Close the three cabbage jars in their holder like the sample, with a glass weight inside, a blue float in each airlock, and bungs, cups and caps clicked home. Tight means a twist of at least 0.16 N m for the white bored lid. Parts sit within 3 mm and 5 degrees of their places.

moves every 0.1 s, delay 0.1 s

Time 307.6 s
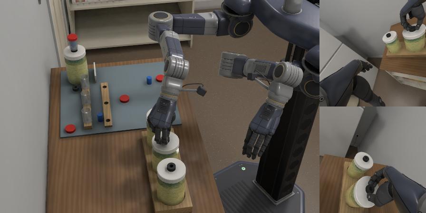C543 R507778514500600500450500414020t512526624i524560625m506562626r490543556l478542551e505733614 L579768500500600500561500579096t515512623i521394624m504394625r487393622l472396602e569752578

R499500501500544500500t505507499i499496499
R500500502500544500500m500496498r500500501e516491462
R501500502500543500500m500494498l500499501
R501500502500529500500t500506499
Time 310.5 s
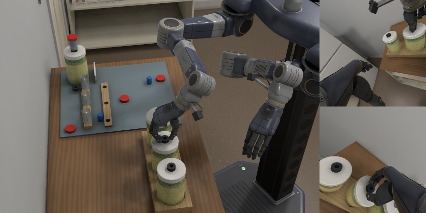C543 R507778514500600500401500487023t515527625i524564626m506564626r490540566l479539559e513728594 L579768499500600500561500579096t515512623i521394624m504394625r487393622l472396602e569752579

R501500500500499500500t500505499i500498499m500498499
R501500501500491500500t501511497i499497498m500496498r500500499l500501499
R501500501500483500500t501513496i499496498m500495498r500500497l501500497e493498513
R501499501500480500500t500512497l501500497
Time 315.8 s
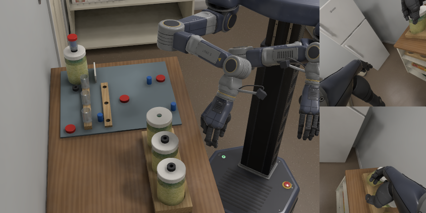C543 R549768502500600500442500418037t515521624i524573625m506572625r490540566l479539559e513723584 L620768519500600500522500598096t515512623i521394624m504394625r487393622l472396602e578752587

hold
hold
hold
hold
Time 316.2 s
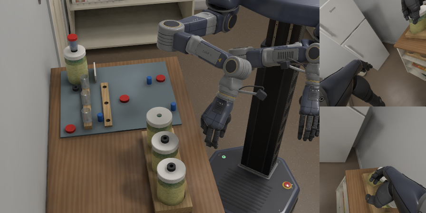C543 R549768502500600500442500419037t515521624i524573625m506572625r490540566l479539559e513723584 L620768519500600500522500598096t515512623i521394624m504394625r487393622l472396602e578752587

hold
R496494506t500495500i500505500m500505500
R490488513
R480489521501500501500
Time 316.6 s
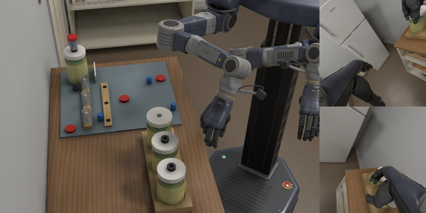C543 R548767503500600500442500419039t515520624i524574626m506574625r490540566l479539559e512723585 L620768519500600500522500598096t515512623i521394624m504394625r487393622l472396602e578752587

R472493529501500502500t500498500e478495527
R466496535501500502500e474497535
R463499538e473500541
R462501539502501501500e475502543
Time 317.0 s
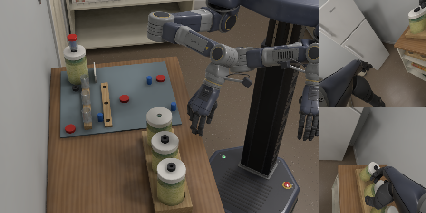C543 R536764515498600501442500419046t515516624i524578625m506577625r490540566l479539559e503721597 L620768519500600500522500598096t515512623i521394624m504394625r487393622l472396602e578752587

R462502539502501502500e479503544
R463504539502500502500e482505546
R463505538502500502500e484507549
R463505538e488508550
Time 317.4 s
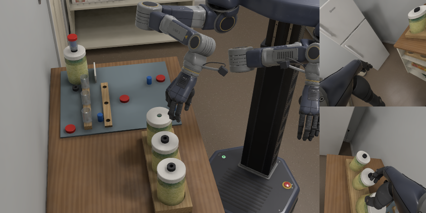C543 R519765532496600503441500419047t515516624i524578625m506577625r490540566l479539559e493722617 L620768519500600500522500598096t515512623i521394624m504394625r487393622l472396602e578752587

R463505538501500502500e492509550
R463506538502501502500e496510548
R463507538502501502500e500511547
R463507538e504511547
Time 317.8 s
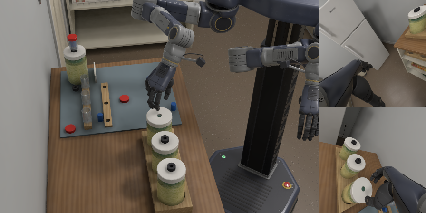C543 R502767549493600505441500419047t515516624i524578625m506577625r490540566l479539559e489726639 L620768519500600500522500598096t515512623i521394624m504394625r487393622l472396602e578752587

R464507538501500502500e507511547
R464508538502500502500e509513544
R464508538502500502500e512512540
R463509538e514513537
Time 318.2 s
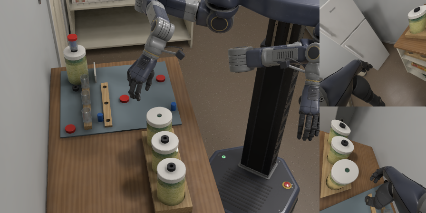C543 R485771565491599507441500419047t515516624i524578625m506577625r490540566l479539559e492732660 L620768519500600500522500598096t515512623i521394624m504394625r487393622l472396602e578752587

R463509538501501502500e515515533
R463509538501501502500e515513530
R464510538502500502500e515511525
R463510538e515511522
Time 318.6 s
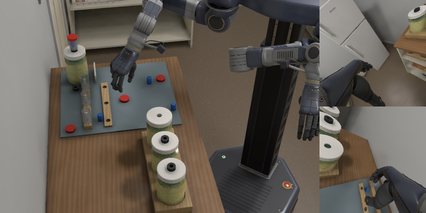C543 R468776582489599508440500420047t515516624i524578625m506577625r490540566l479539559e499738676 L620768519500600500522500598096t515512623i521394624m504394625r487393622l472396602e578752587

R464511537501500502500e514511519
R464512537501501502500e512511515
R464512538501501502500e510512511
R464512537501500502500e509511509
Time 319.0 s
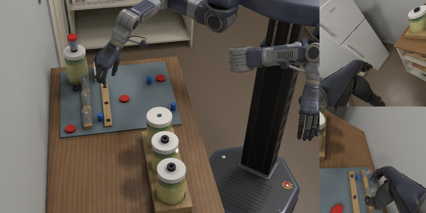C543 R451781599487599510440500420047t515516624i524578625m506577625r490540566l479539559e505742685 L620768519500600500522500598096t515512623i521394624m504394625r487393622l472396602e578752587

R465514537501500502500e507512506
R465515537502501503500e505510504
R467516534e502512500
R473517529501500502500e501510499
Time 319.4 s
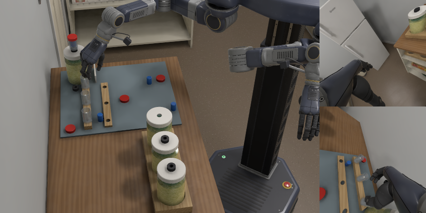C543 R434787615484598512439500420047t515516624i524578625m506577625r490540566l479539559e508747688 L620768519500600500522500598096t515512623i521394624m504394625r487393622l472396602e578752587

R479516522
R487513514
R495509506
R499504502
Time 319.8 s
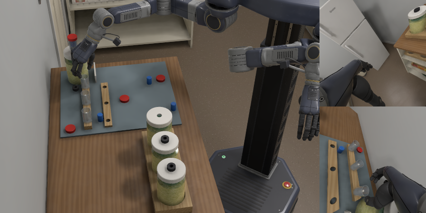C543 R424795625483598513439500420047t515516624i524578625m506577625r490540566l479539559e508751687 L620768519500600500522500598096t515512623i521394624m504394625r487393622l472396602e578752587

R501501501
hold
hold
R501499501
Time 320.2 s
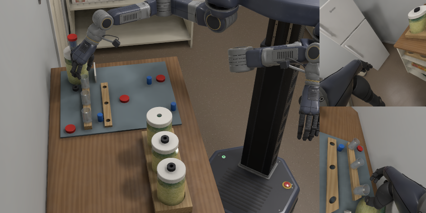C543 R423796626483598513439500420047t515516624i524578625m506577625r490540566l479539559e508752687 L620768519500600500522500598096t515512623i521394624m504394625r487393622l472396602e578752587

hold
R502500500
R502505500
R502512501
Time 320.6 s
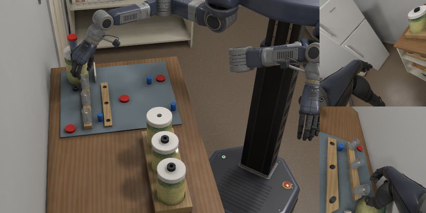C543 R423797626482598513439500420047t515516624i524578625m506577625r490540566l479539559e509753687 L620768519500600500522500598096t515512623i521394624m504394625r487393622l472396602e578752587

R502516502
R502517501
R502514500
R501509500
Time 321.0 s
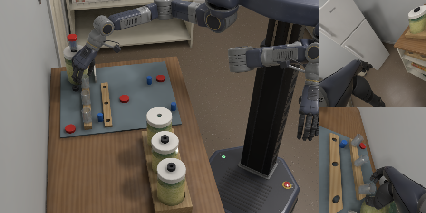C543 R424804626483598513439500420047t515516624i524578625m506577625r490540566l479539559e509757687 L620768519500600500522500598096t515512623i521394624m504394625r487393622l472396602e578752587

R502504500
R502501500
hold
hold
hold
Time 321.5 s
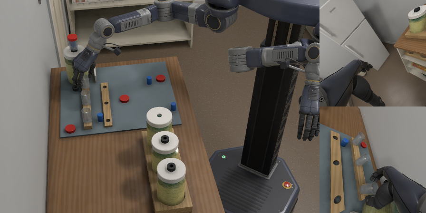C543 R424806626483598513439500420047t515516624i524578625m506577625r490540566l479539559e510758686 L620768519500600500522500598096t515512623i521394624m504394625r487393622l472396602e578752587

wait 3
R502498500
hold
hold
R501499500
Rt500505500i500495500m500496500
R501500500t500506500
R501501500i500494500m500496500
Rt500505500i500494500m500496500
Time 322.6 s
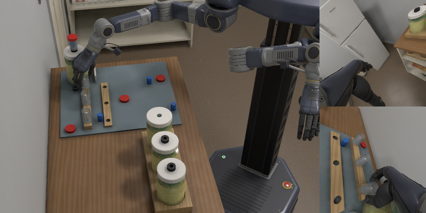C543 R424806626483598513439500420038t515520625i524573625m506574625r490540566l479539559e510758686 L620768519500600500522500598096t515512623i521394624m504394625r487393622l472396602e578752587

Rt500504500i500494500m500496500
Rt500504500i500494500m500496500
Rt500499500i500499500m500496501
Rm500496501
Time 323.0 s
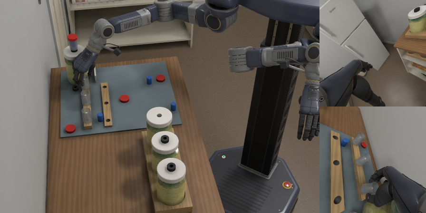C543 R424807626482598513439500420030t515523625i524568626m506569625r490540566l479539559e510759686 L620768519500600500522500598096t515512623i521394624m504394625r487393622l472396602e578752587

Rm500495500
Rt501508499i499495499m500498499
R501498501t501517496i499492498m500496497r500500497l500500498
R501493501t501515497m500497498l501500497e499492502
R502487500t501516496i499492498m500494498r500500497e498490502
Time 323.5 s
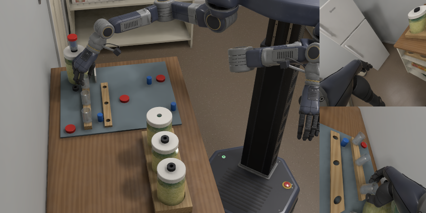C543 R424807626483598513439500420028t515524625i524567625m506567625r490540565l478539559e510758686 L620768519500600500522500598096t515512623i521394624m504394625r487393622l472396602e578752587

R503481499t501517496i498491498m500492498r500500497l501501498
R504477497t502518495i498490497m499491497r500500497l501501498
R509476489r500500497l500500498
R515476478m500492497r500500497l500500498
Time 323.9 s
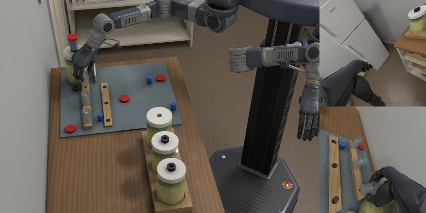C543 R424799626482598513439500420027t515525624i524567626m506567625r490540561l479540555e509754687 L620768519500600500522500598096t515512623i521394624m504394625r487393622l472396602e578752587

R521477468l500500498
R525477461r500501497l500501498e490484492
R527478458501499500500t501519495i499489497l500501498e487482488
R528480457t502522494i499488497m499491496e486485485
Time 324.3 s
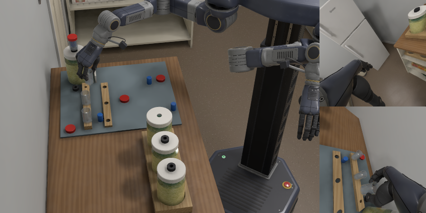C543 R432789612482598513439500420027t515525624i524566625m506567625r490540558l479540553e506748686 L620768519500600500522500598096t515512623i521394624m504394625r487393622l472396602e578752587

R529482457t502520495i498489497m499491497r499501499l500501499e485486482
R529483456499499500500t502522494i498489497e485485480
R529483456t502520495i498490497m500492497r500502499
R528483456t502518495m500493497
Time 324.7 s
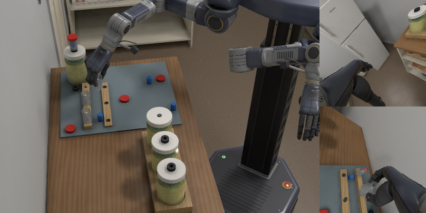C543 R444782593482597513441500420027t515525624i524566625m506567625r490541556l478542551e500741678 L620768519500600500522500598096t515512623i521394624m504394625r487393622l472396602e578752587

R529484456r500502499
R529485456500499500500e485485465
R529485455e486485462
R529486455500499500500e488487458
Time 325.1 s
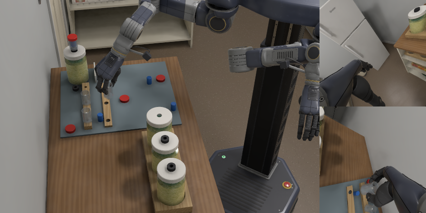C543 R456775573482597513441500419027t515525624i524566625m506567625r490543556l478542551e493736665 L620768519500600500522500598096t515512623i521394624m504394625r487393622l472396602e578752587

R529486456e491486457
R530487456e494486456
R530486455
R530487455500499501500
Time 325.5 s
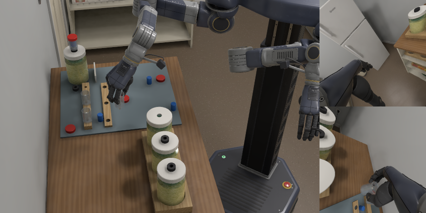C543 R469769553482597513442500419027t515525624i524566625m506567625r490543556l478542551e489729646 L620768519500600500522500598096t515512623i521394624m504394625r487393622l472396602e578752587

R529487455
R530489455499499500500e507489452
R530489455
R530489456500499500500
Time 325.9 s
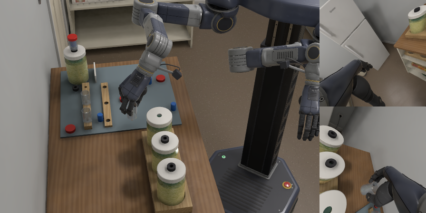C543 R481764533482597513443500418027t515525624i524566625m506567625r490543556l478542551e490725625 L620768519500600500522500598096t515512623i521394624m504394625r487393622l472396602e578752587

R530490455
R529491455500499501500e522494453
R530492455499499501500t501519495m500492497e526494454
R530493455t502522494i498488497m500491497e530497455
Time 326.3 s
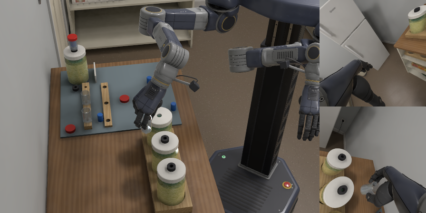C543 R494760513482597513444501417027t515525624i524566625m506567625r490543556l478542551e498722604 L620768519500600500522500598096t515512623i521394624m504394625r487393622l472396602e578752587

R530495455499499500500t502524492i498487496m500490496e534500455
R529497457t502525492i498486496m500489496e537501459
R525501463
R519504471500499501500
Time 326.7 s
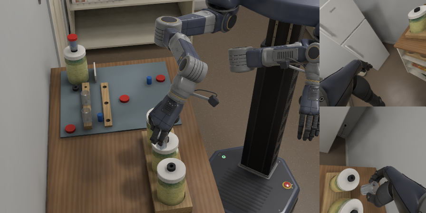C543 R506758493482598513444501417026t514525624i524566625m506567625r490543556l478542551e513721584 L620768519500600500522500598096t515512623i521394624m504394625r487393622l472396602e578752587

R512506483
R506506492
R502504497t503522494i498488496m500491497
R501502500499500500500t502517496i498490497m500493498
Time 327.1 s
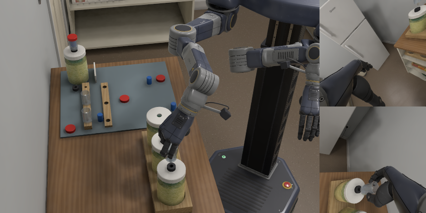C543 R512761483481597513445501416026t514525624i524566625m506567625r490543556l478542551e523723576 L620768519500600500522500598096t515512623i521394624m504394625r487393622l472396602e578752587

hold
hold
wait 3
R501500502
hold
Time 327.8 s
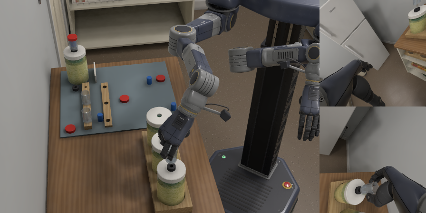C543 R512761483481597512445500416027t514524624i523566625m506567625r490543556l478542551e523723576 L620768519500600500522500598096t515512623i521394624m504394625r487393622l472396602e578752587

hold
hold
R500502502498500498500
R500505502496500496500
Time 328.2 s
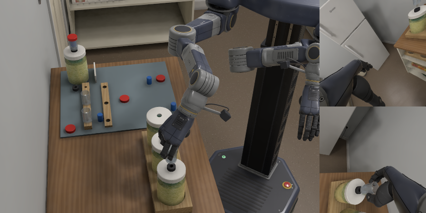C543 R512762483481598512445500416027t514524624i523566625m506567625r490543556l478542551e522724576 L620768519500600500522500598096t515512623i521394624m504394625r487393622l472396602e578752587

R500507502497500497500
R501507501
R501508501
R501510501
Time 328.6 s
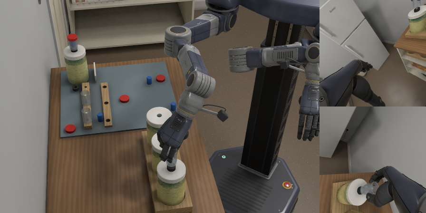C543 R512765483485598509445499416027t514524624i523566625m506567625r490543556l478542551e519726578 L620768519500600500522500598096t515512623i521394624m504394625r487393622l472396602e578752587

R501510501
R501509501
R501507501t503518495
R501509502t503520495i499489497m500492497
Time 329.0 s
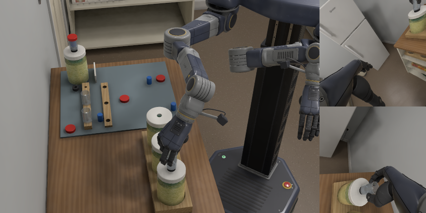C543 R512769483485598508445499416027t514525624i523566625m506567625r490543556l478542551e518728578 L620768519500600500522500598096t515512623i521394624m504394625r487393622l472396602e578752587

R501510501t504522494i499488497m500491497
Rt504524493i498487496m500490497
R500506501t504525492i498486495m500489496
R500503501
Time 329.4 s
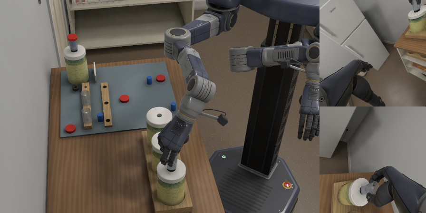C543 R512769483484598508445498416026t514525624i524566625m506567625r490543556l478542551e518728578 L620768519500600500522500598096t515512623i521394624m504394625r487393622l472396602e578752587

R500503501501500499500i498486496
hold
hold
R501502502t502513497i499493498m500495498
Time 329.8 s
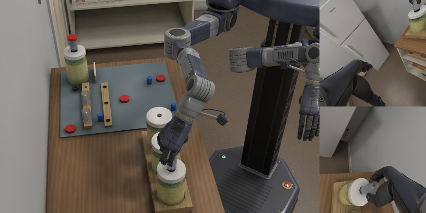C543 R512769483485599508445499416026t514525624i524566625m506566625r490543556l478542551e518728578 L620768519500600500522500598096t515512623i521394624m504394625r487393622l472396602e578752587

R501501501t500499500i500499500m500499500
R501501501t500498500i500501500m500501500
Rt500498500i500503500m500503500
Rt500497500i500504500m500504500
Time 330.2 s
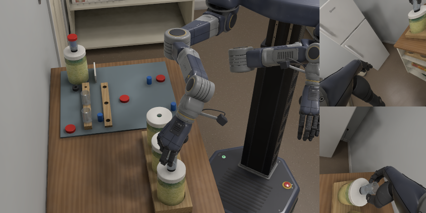C543 R512769483485599509445499416030t514522624i524567625m506568625r490543556l478542551e518728578 L620768519500600500522500598096t515512623i521394624m504394625r487393622l472396602e578752587

R501498502t501494500i500508500m500508500r500499502l500499501
R501490502t501495500r500496504l501497503e503491498
R500481502t501498500r500499505l500499504e504488499
R498476506i500502500r500499503l500499503
